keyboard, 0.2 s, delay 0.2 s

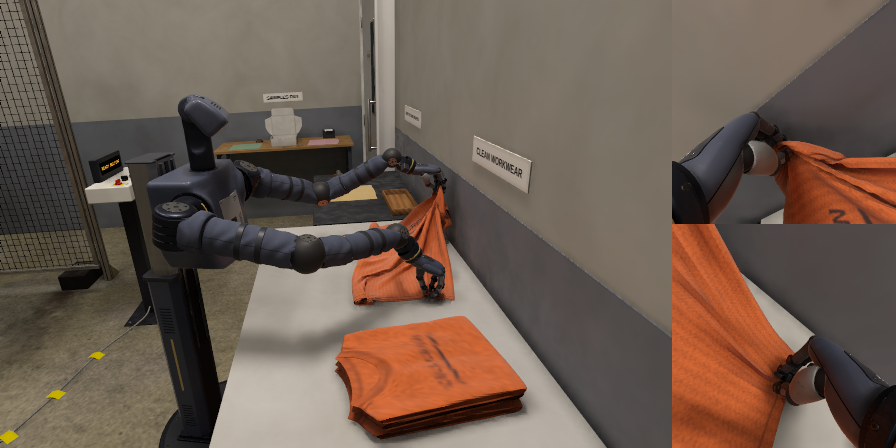R 253 663 1124, 0 100 -1, 100 0 5, 1, tips 15 34 125, 22 50 126, 5 51 126, -12 47 122, -28 49 109. L 364 473 1526, 40 92 2, -91 40 -4, 0, tips 16 -49 122, 19 -62 127, 3 -56 126, -13 -52 122, -27 -53 109. Base. Camera 1499, -2 36 93, 100 5 0

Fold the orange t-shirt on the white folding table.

R> a1 r1 s1 x1 L> a1 r1
